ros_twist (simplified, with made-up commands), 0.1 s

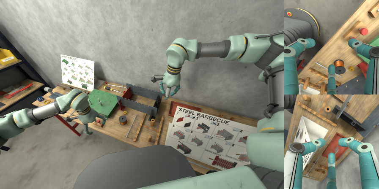R 461 -216 1128, 0 0 -100, 87 -49 0, 34, tips 0 -25 147, 22 13 146, -22 13 146. L 434 225 959, -1 0 -100, 76 65 0, 80, tips 0 48 147, 41 -24 147, -41 -24 147. Base. Camera 106 -13 1523, 68 -11 -72, -16 -99 0

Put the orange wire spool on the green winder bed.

right_twist: {linear: {x: -0.002, y: -0.004, z: -0.003}, angular: {x: 0.00, y: 0.00, z: 0.00}}
right_gripper: {position: 0.034}
right_thumb: {thumb_x: 0.000, thumb_y: 0.000, thumb_z: 0.000}
right_index: {index_x: 0.000, index_y: 0.000, index_z: 0.000}
right_middle: {middle_x: 0.000, middle_y: 0.000, middle_z: 0.000}
left_twist: {linear: {x: 0.001, y: -0.005, z: 0.001}, angular: {x: 0.00, y: 0.00, z: 0.00}}
left_gripper: {position: 0.080}
left_thumb: {thumb_x: 0.000, thumb_y: 0.000, thumb_z: 0.000}
left_index: {index_x: 0.000, index_y: 0.000, index_z: 0.000}
left_middle: {middle_x: 0.000, middle_y: 0.000, middle_z: 0.000}
cmd_vel: {linear: {x: -0.001, y: 0.029}, angular: {z: -0.18}}
